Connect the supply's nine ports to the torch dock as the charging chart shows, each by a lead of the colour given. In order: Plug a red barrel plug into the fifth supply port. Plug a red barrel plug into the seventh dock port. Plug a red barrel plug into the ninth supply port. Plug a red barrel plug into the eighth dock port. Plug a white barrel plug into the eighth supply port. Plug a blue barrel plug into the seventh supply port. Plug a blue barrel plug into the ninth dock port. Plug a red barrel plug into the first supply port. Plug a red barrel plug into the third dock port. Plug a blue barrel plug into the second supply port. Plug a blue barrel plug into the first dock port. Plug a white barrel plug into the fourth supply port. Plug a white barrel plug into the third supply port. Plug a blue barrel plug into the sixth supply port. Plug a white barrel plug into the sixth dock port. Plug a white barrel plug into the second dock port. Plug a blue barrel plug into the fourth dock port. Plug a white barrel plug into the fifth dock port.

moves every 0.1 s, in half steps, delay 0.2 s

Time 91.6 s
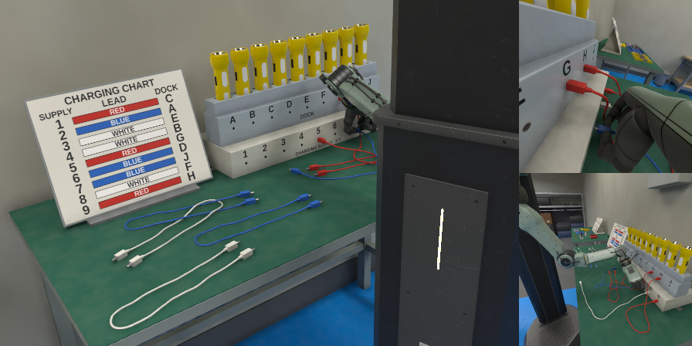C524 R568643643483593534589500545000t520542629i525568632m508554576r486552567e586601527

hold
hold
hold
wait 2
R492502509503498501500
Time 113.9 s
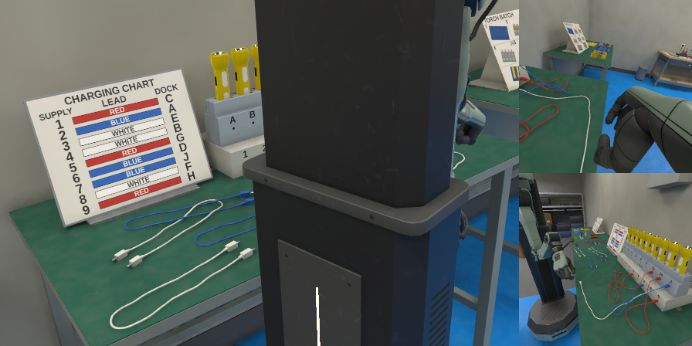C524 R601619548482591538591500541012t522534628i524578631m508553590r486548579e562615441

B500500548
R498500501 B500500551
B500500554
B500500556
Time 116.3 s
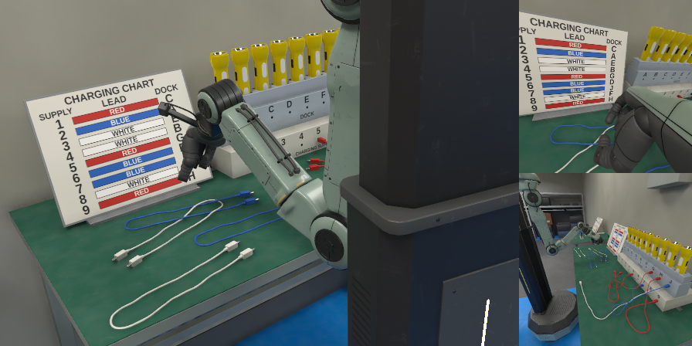C524 R448619522458591500499500600012t522534628i524578631m508553590r486548579e529615443

B500500557
B500500554
B500500551
B500500548
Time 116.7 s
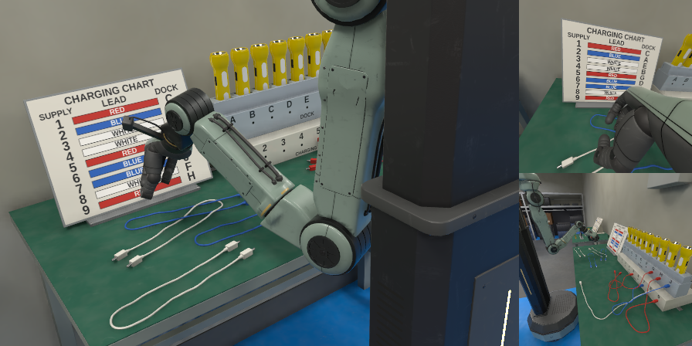C524 R430619503459591492481500598012t522534628i524578631m508553590r486548579e525615440

B500500545
B500500542
B500500538
B500500535
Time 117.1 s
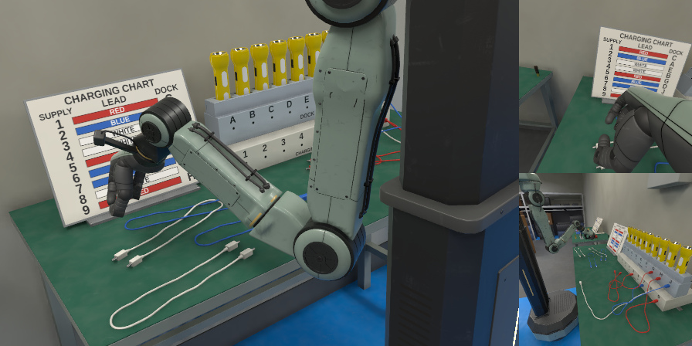C524 R418619485460591486466500594012t522534628i524578631m508553590r486548579e521615437

B500500531
B500500527
R501500502 B500500523
B500500519
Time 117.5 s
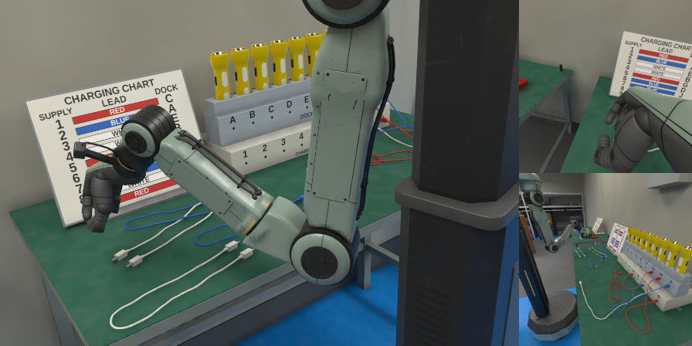C524 R412619470462591481456500590012t522534628i524578631m508553590r486548579e520615434

B500500515
R501500502 B500500510
B500500506
hold
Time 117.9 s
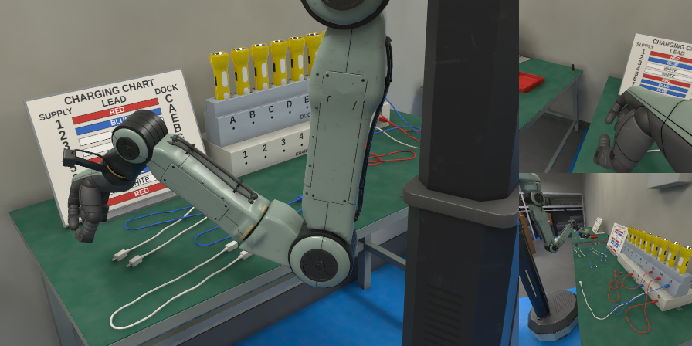C524 R409619462463591479451500587012t522534628i524578631m508553590r486548579e519615432

hold
R503500503
R518500517
R537500536
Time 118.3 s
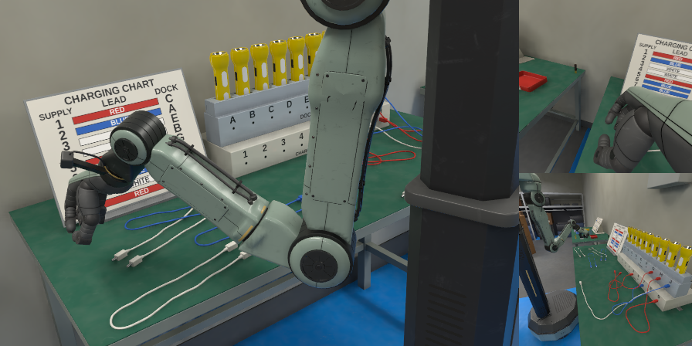C524 R408619461464591479450500586012t522534628i524578631m508553590r486548579e518615432

R559500559
R575500575
R580502577
R574502573
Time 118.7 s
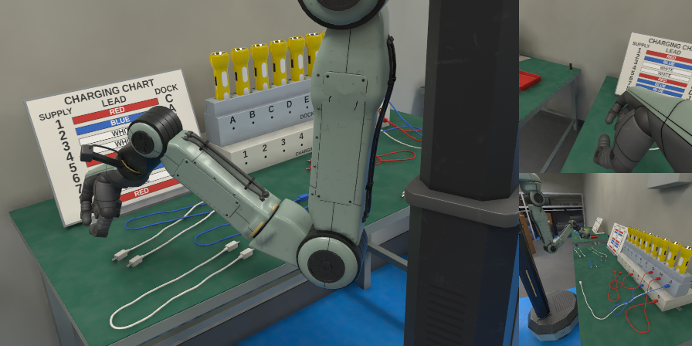C524 R416619469464591479450500586012t522534628i524578631m508553590r486548579e524615432

R572502571
R572504571
R572502573
R574502573
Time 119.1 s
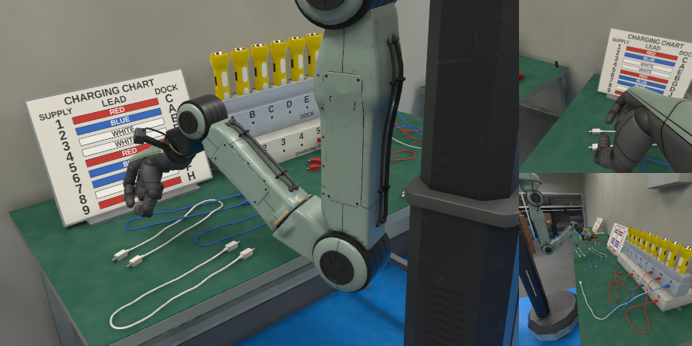C524 R433619486463590478450500586012t522534628i524578631m508553590r486548579e530616429

R572504571
R572504573
R575504575
R577504576
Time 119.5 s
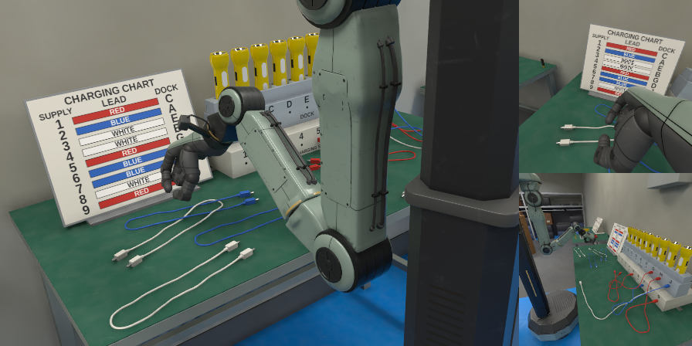C524 R447620500463590478450500586012t522534628i524578631m508553590r486548579e529616429

R582504583
R587506587
R590506590
R590508590
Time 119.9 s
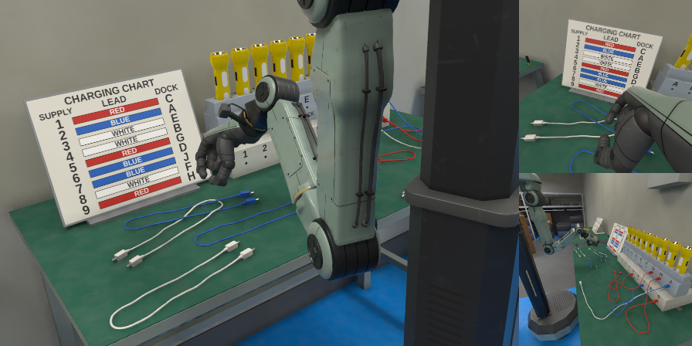C524 R467621519463590478450500586012t522534628i524578631m508553590r486548579e527615436

R590508590
R590510590
R590510590
R590512589
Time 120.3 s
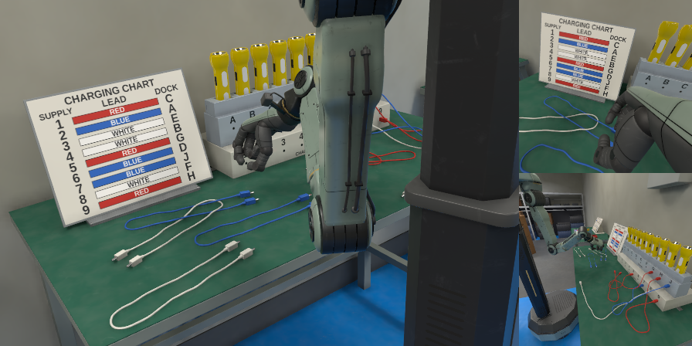C524 R487622539463590478450500586012t522534628i524578631m508553590r486548579e528613452

R590514589
R590516589
R590518589501504497500
R588524589501510497500
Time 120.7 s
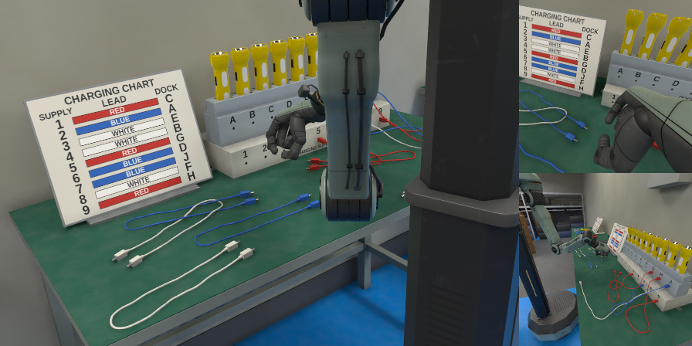C524 R508625559463590478449500586012t522534628i524578631m508553590r486548579e535607469

R587530585501522497500
R583538580503532497500
R568546566503534497500
R550550551503532497500
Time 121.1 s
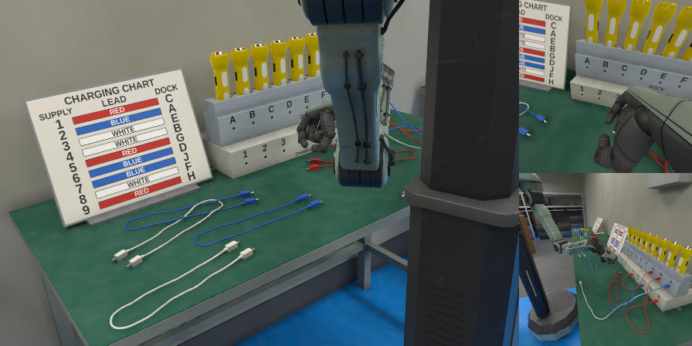C524 R528631579461590480456501590012t522534628i524578631m508553590r486548579e544599484

R529546531504522499500
R513538513502512499500
R501522504
R498508501501502497500
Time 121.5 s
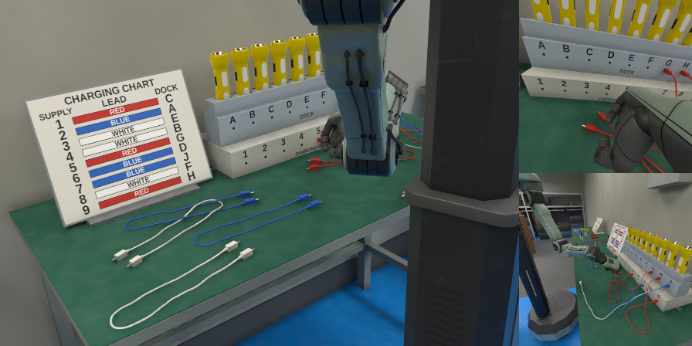C524 R540641591458590489476500597012t522534628i524578631m508553590r486548579e548596487

hold
hold
hold
hold
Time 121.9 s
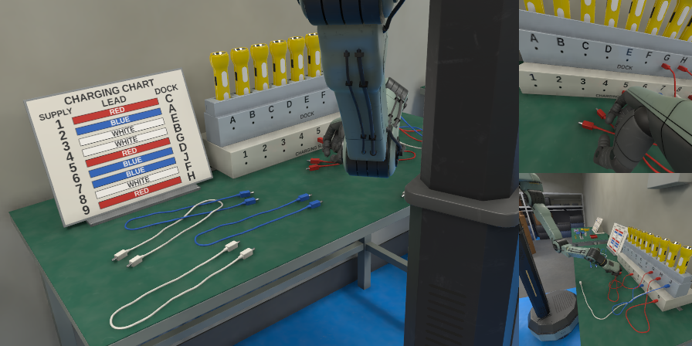C524 R540643591459591491478500598012t522534628i524578631m508553590r486548579e548596487

R497498499
hold
R498500501
hold
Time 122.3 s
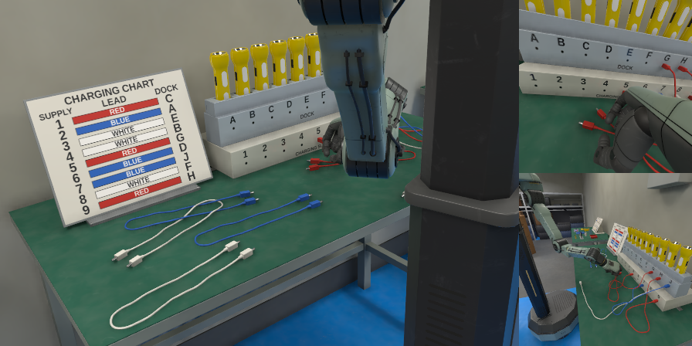C524 R540643591459591491478500598012t522534628i524578631m508553590r486548579e547596486

hold
R497500499
R487500500
R475504500
R463512502502500499500
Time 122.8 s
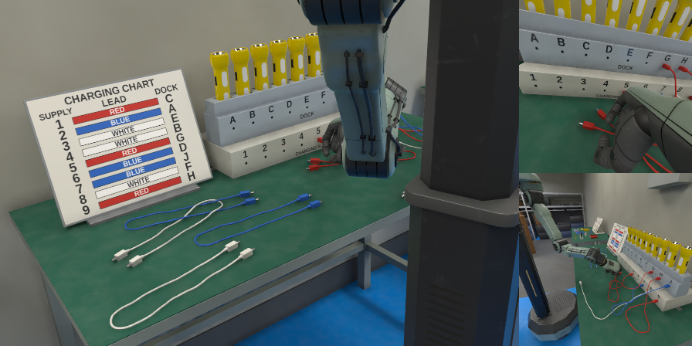C524 R540643591459591491478500598012t522534628i524578631m508553590r486548579e547596486

R459518503504498501500
R471524501509496501500
R487528498511494503500t501501501i500499500
R498520492501496502500t501502500i500498499m500500499
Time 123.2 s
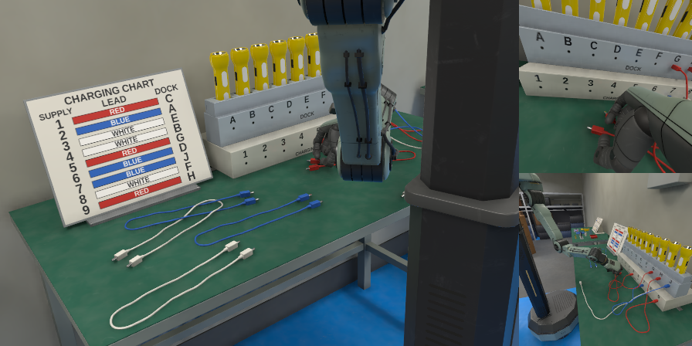C524 R533645592459591491478499598012t522534628i524578631m508553590r486548579e544598485

R503508489489500499500t501501500i500499500m499500500
R502506493491500497500
R499506498
hold
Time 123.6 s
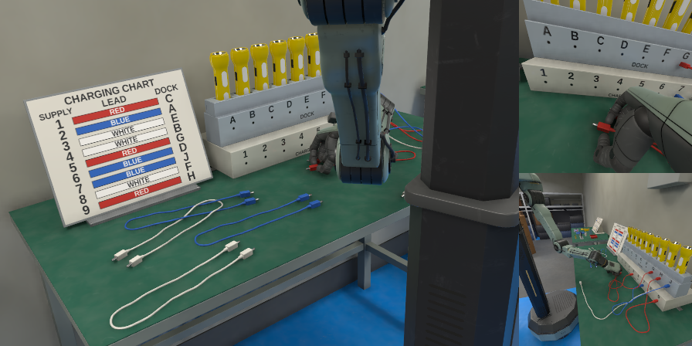C524 R531650590458590491475498597010t523536629i524577630m508553589r486548579e544598484

Rt500501500i500499500m501500500
Rt499504500i500495500
hold
Ri500495500
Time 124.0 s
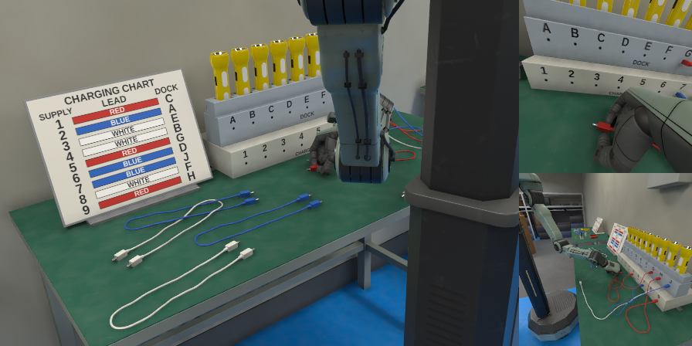C524 R531650590459591490475499597010t523536629i524577630m507553590r486548579e544598485

Rt500502500i500495500
Ri501495500
R500502500t500502500i500495500
Rt501503498i501496498
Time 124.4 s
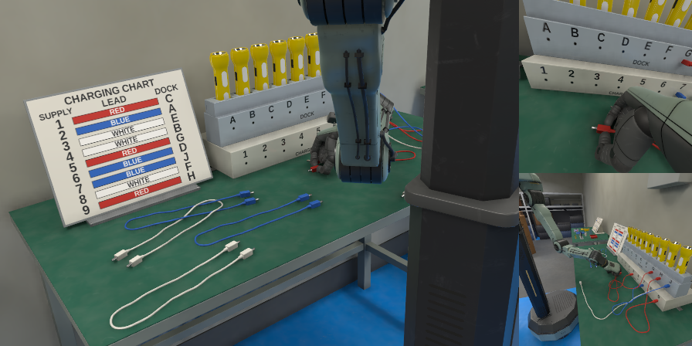C524 R531651590459591490475500597003t522539629i524571631m508552590r486548579e544598485

Rt501512495i502488494m500500497r500500497
Rt503519490i504482488m500499496r500500496
Rt502521489i504480487
Rt502521489m500500496r500500497
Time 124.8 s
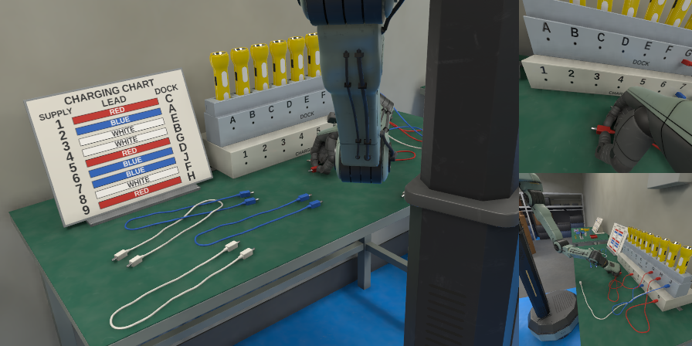C524 R531651590459591490475500597001t522540628i524568631m508552589r486548579e544598485

Rm500500496r500500497
Rt502521489m500500496r500500497
Rm500500496r500501497
R498498501i503479487m500500496r500501497
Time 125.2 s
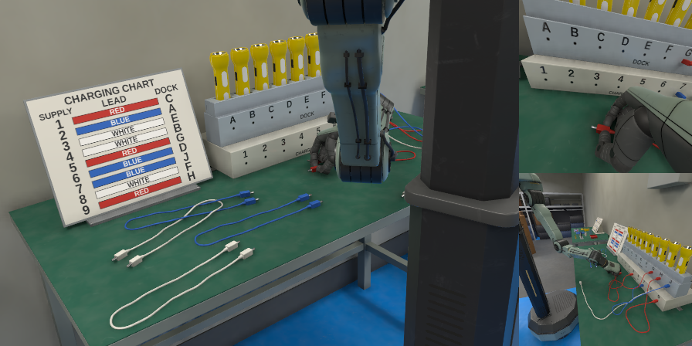C524 R531651590459591490475500597000t523541628i525568631m508552584r486549574e544598485

R497478499500502500500
R495456497500504500500m500501497r500501497
R489444491500514500500
R482440483500526500500
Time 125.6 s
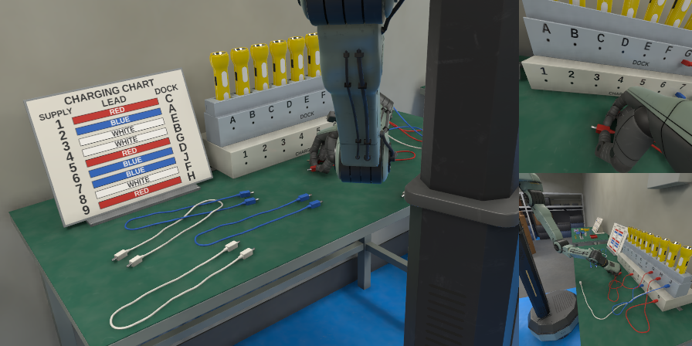C524 R531650590459591489475500597000t523542629i525568631m508552579r486550571e543599484

R475446476500534500500t502521488m500501498r500501498
R465458471500542500500
R458472467498548501500
R453486465498552501500
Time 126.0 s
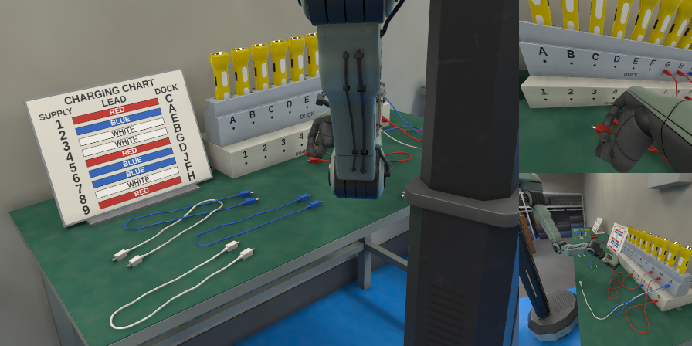C524 R527637587458591497493500600000t523542629i526568632m508553577r486551568e539604476

R450496464500552500500
R449504466500550500500
R450510470500550500500
R450516474500550500500
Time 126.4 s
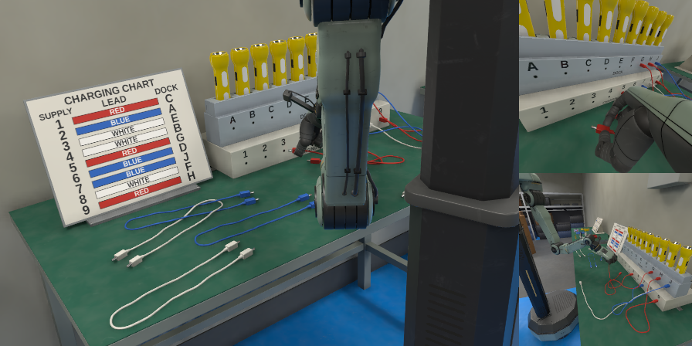C524 R518633580460591513532500595000t523542629i526568632m508554575r486551567e530611461

R445518480500548500500
R441524488500548500500
R439528495499548498500
R440528509499542498500
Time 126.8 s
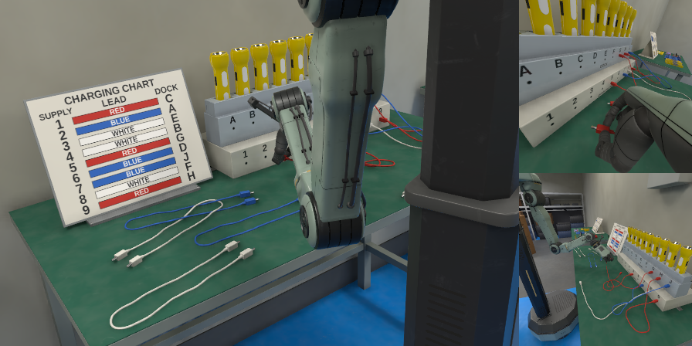C524 R508635575466590526561500579000t523542629i526568632m508554575r486551567e524613453

R444528522500534500500
R457522529498522501500
R473516526
R486506515
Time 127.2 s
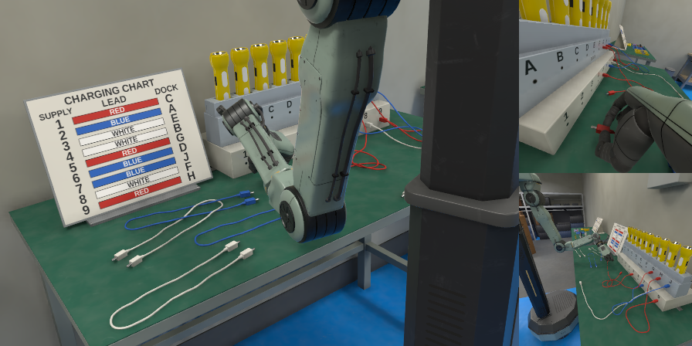C524 R494642577479590537586499551000t523542629i526568632m508554575r486551567e516610459

hold
hold
R502500499
hold
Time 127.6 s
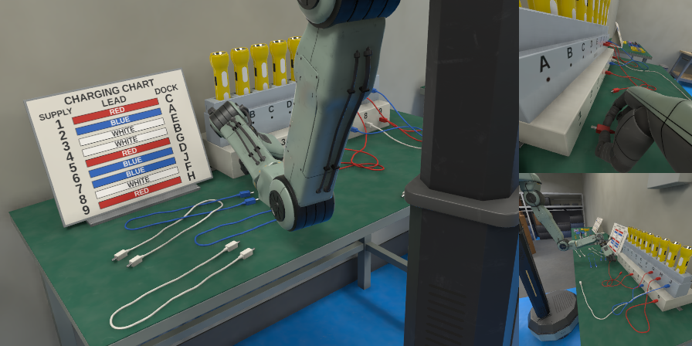C524 R490644580480591537588500548000t523542629i526568632m508554575r486551567e513608464

hold
R500500500
hold
hold
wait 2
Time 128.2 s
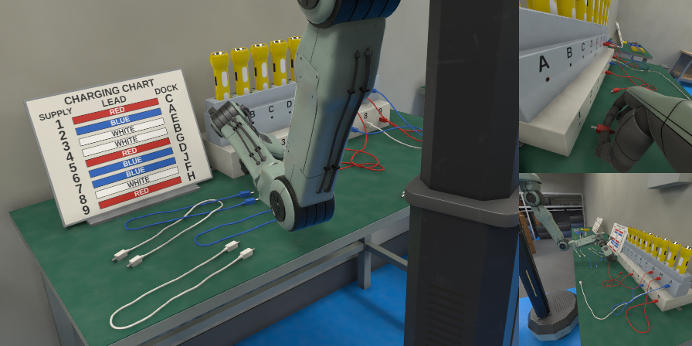C524 R491644580480591537588500548000t523542629i526568632m508554575r486551567e513608464

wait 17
R494500506500502500500
R487498513500504500500
R486498515
R490498514
R494500508
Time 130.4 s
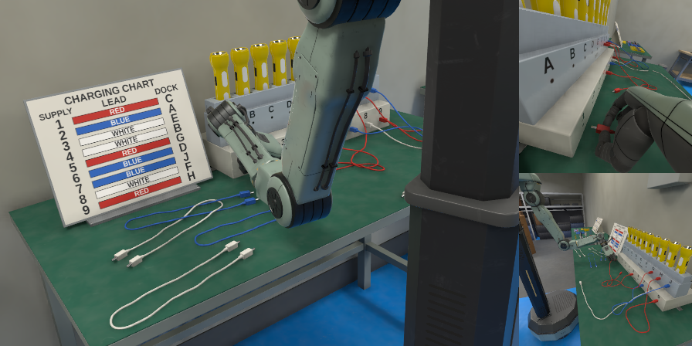C524 R489643582480591537588500547000t523542629i526568632m508554575r486551567e512608466

R497500505
R497498503
R496498506
R496500506
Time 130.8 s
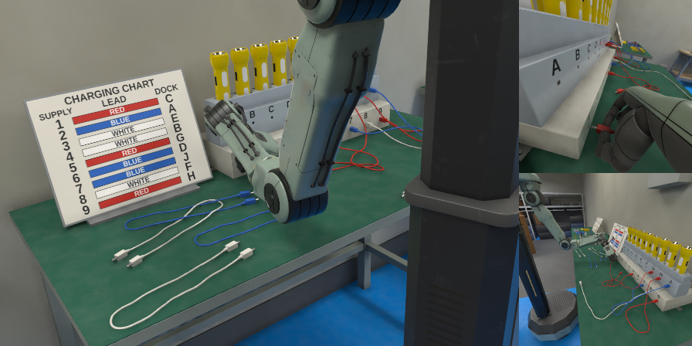C524 R488644584480591537588500547000t523542629i526568632m508554575r486551567e510606468

R496500506
R496500506
R496500506
hold
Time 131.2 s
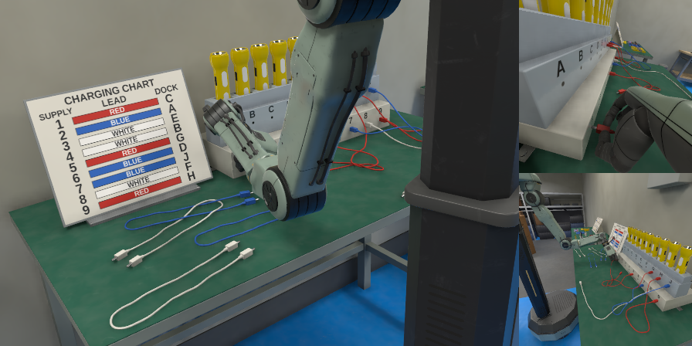C524 R487643585480591537588500547000t523542629i526568632m508554575r486551567e510606469

hold
R490498508
R485498511
R483498514
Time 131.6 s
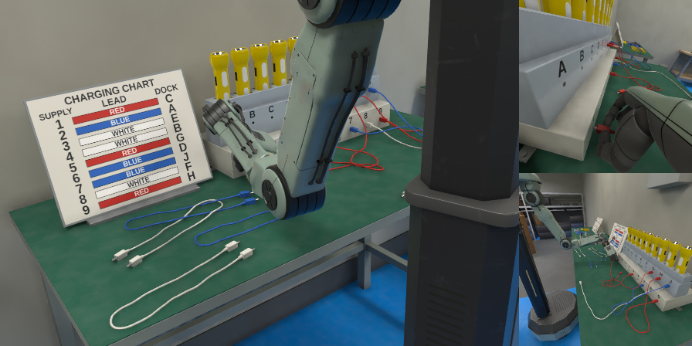C524 R487644586480591537588500547000t523542629i526568632m508554575r486551567e509605470

R485498513500500500500
R487498513
R487500513
R487498513t507519490i504478485
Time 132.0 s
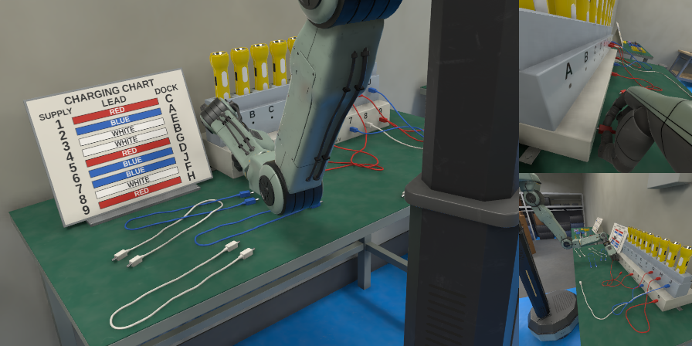C524 R485643587481591537589500546000t519543628i525569632m508554575r486551567e508604472

R485498513
hold
R492500507
R496500499
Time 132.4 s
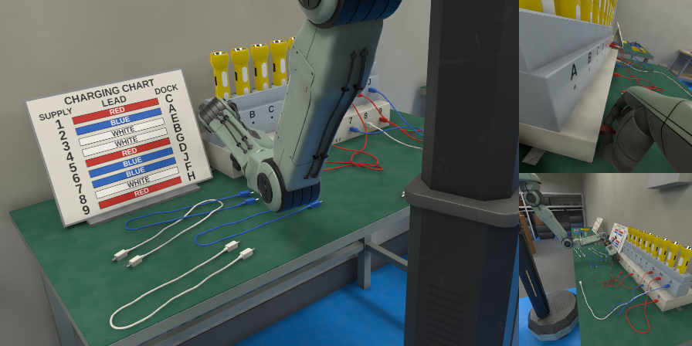C524 R484643589481591537589500546000t518543628i524569632m508554575r486551567e507603473

R500500494
R500500494
R501500496
hold
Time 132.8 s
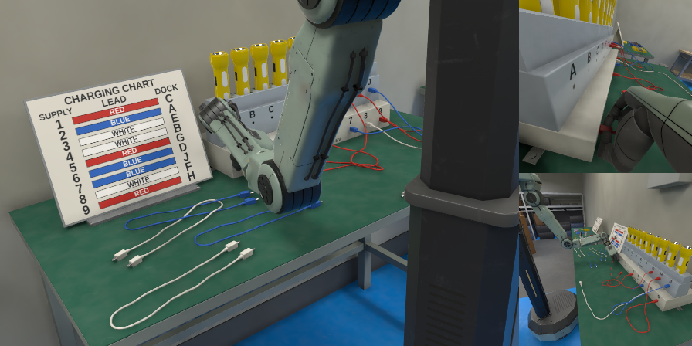C524 R484643588480591537589500546000t520542628i524569632m508554575r486551567e508604472

hold
R499500498t505516492i504483489
R500500500t502505498i501494497
Rt500499500i500501500
hold
Rt500499500i500501500
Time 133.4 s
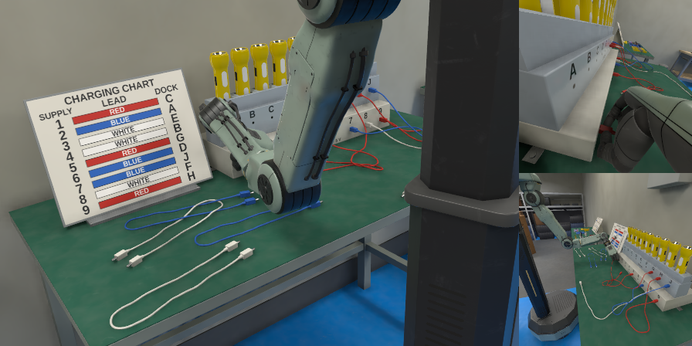C524 R484643588480591537589500547000t520542628i524569632m508554575r486551567e508604473

R499496498
R506478492t500498500i500501500
R516454484t500494500i499506499m500499502r500499502
R535428478500494500500t501491501i499510498m500499507r500499506
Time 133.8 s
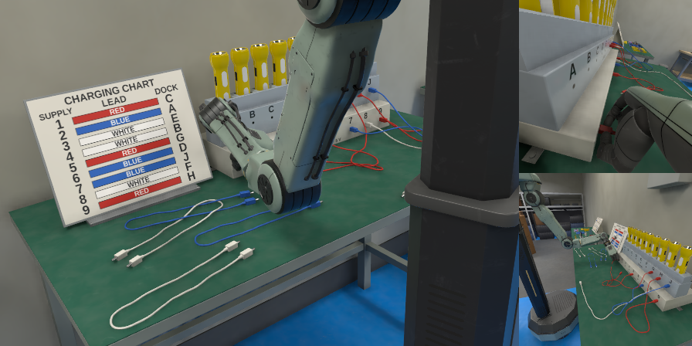C524 R484643588480591537589500547002t520541629i524571633m508554575r486551567e508604472

R554416478500484500500t502491501m500498509r500499506
R582426494500474500500t502496500m500499509r500499507
R603448513500466500500t501500500m499500507r500499506
R613480530500462500500t501501499m499501505r500499506
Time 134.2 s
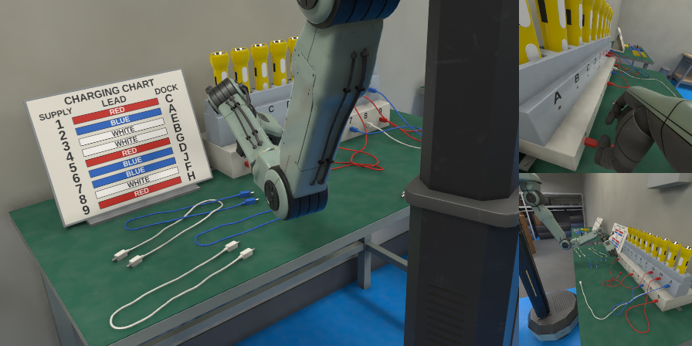C524 R490631584479591536587500550012t520534629i523578631m508553580r486550571e512606469

R612510541500464500500
R603538546500472500500
R593556546503482501500
R575568537503492501500
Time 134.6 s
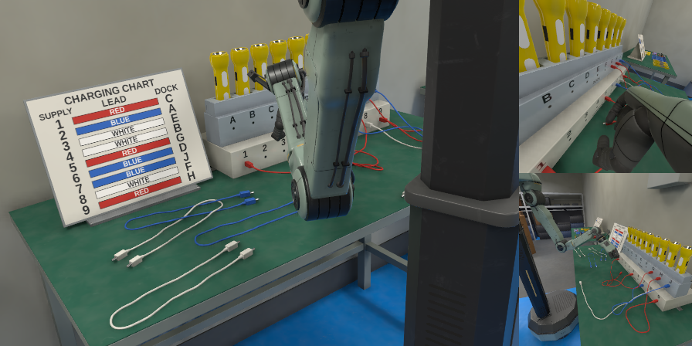C524 R515624589469591528569500573015t522532629i523581631m508552589r486549579e524607470

R553570527
R528560516
R510546505
R502526499
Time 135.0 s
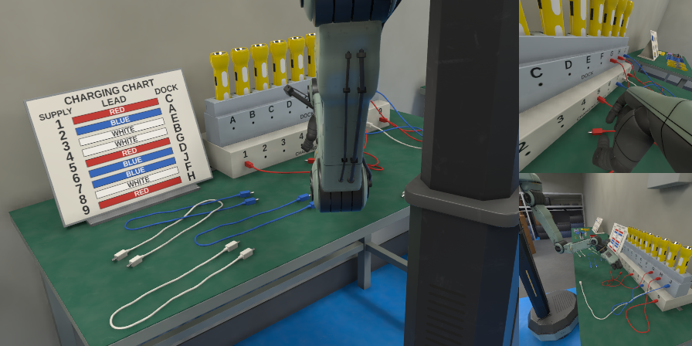C524 R531637597466591525561501579015t522532628i523581631m507553589r486549579e531606473

hold
hold
hold
R495504512500498500500
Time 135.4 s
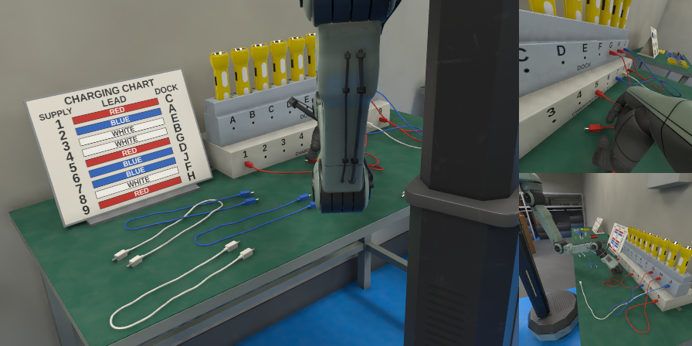C524 R533643598467591526562500578015t522532628i523581631m507553589r486549579e531607472

R493508523500496500500
R492518528
R494528527
R495528518
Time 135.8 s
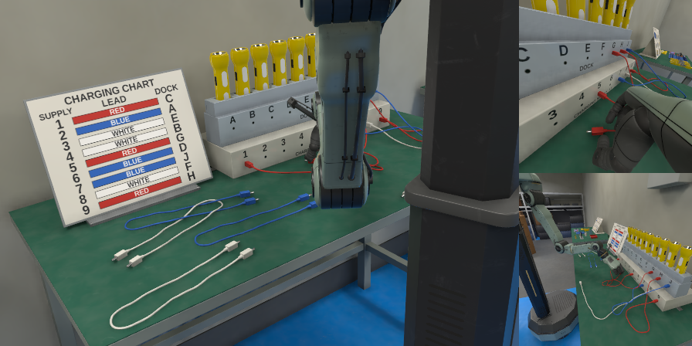C524 R532645601466591526561500579015t522532628i523581631m507553589r486549579e531605474

R496526508
R498516501
R500504500
hold
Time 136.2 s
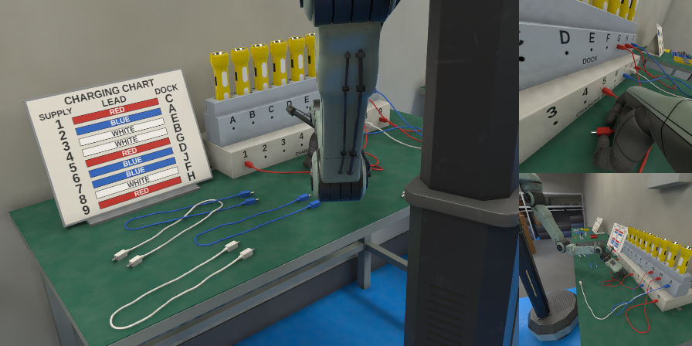C524 R531651605466591525561500580015t522532628i523581630m507553589r486549579e531604478

Rt500501500i500498500
Rt500505500i501495500
hold
Ri501495500
Ri500495500
Ri500495500
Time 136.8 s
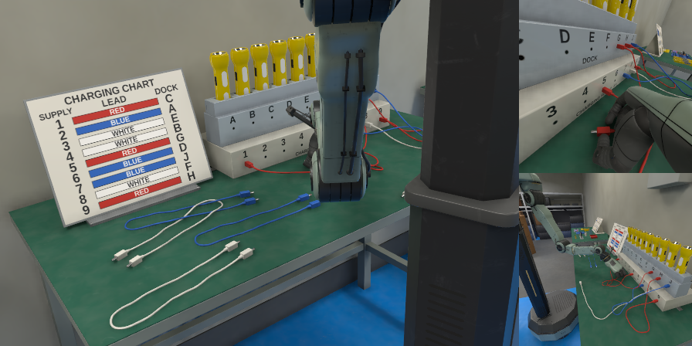C524 R531651605466591526561500579012t523534628i524578630m507553589r486549579e531604478

Rt499502500i500495500
Rt499503500i500495500
Rt500503500i501495500
Rt500504500i501498500
